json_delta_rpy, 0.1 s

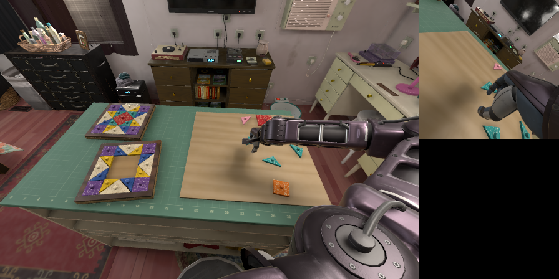R 397 -373 930, 1 1 -100, 89 -46 0, 17, tips 13 18 104, 13 60 105, 6 36 63, -8 34 55, -18 33 50. Base. Head -28 48. Camera 114 -35 1418, 60 -31 -74, -47 -88 0

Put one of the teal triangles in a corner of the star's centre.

{"arm": {"position": {"x": -12.7, "y": -13.5, "z": -2.1}, "rotation": {"roll": -0.4, "pitch": 0.1, "yaw": -4.5}, "grip": 0.21}}
